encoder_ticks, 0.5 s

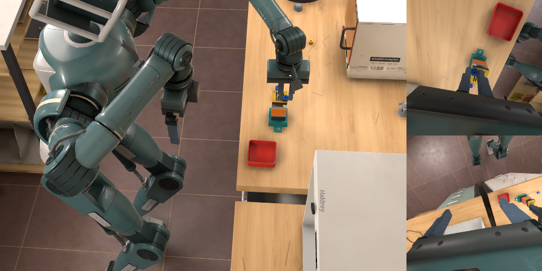R joints 148 49 -105 108 -45 106 -119, 319 -206 373, 0 0 -100, 0 100 0, 110. L joints 106 24 -108 79 -74 82 -31, 530 113 128, 0 0 -100, -99 -12 0, 16. Torso joints 375. Base. Camera 586 -1044 1448, -15 59 -79, 98 20 -4
3737,2602,849,3281,1541,3252,695,110,3249,2317,821,2950,1209,2980,1699,16,375,0,0,2048

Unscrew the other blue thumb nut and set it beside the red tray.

3737,2602,849,3281,1541,3253,695,110,3288,2305,763,2948,1257,2946,2374,11,375,0,0,2048
